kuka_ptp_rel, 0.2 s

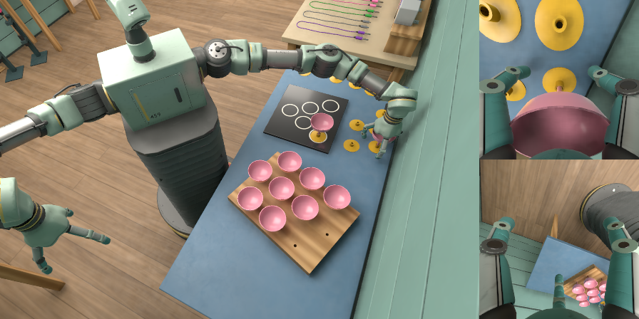R joints 122 58 -102 105 -114 125 58, 436 -332 287, 0 0 -100, -57 82 0, 142, tips 0 -82 147, 71 41 147, -71 41 147. L joints 66 73 -74 48 -119 96 28, 405 701 22, 0 1 -100, 14 99 1, 100, tips 0 58 146, 50 -29 146, -50 -29 146. Torso joints 288. Base. Camera 808 15 952, -52 15 -84, 39 92 -8

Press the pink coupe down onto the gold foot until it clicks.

R: PTP_REL {A1 0.15, A2 0.60, A3 -0.05, A4 0.28, A5 -0.03, A6 0.00, A7 -0.27}
L: PTP_REL {A1 5.25, A2 2.24, A3 -0.92, A4 4.16, A5 -4.10, A6 5.81, A7 -0.26}
L: GRIP(89.9)
L: SET_thumb({thumb_x 0.0, thumb_y -4.9, thumb_z -0.2})
L: SET_index({index_x -5.2, index_y 2.6, index_z 0.3})
L: SET_middle({middle_x 4.6, middle_y 2.3, middle_z 0.1})
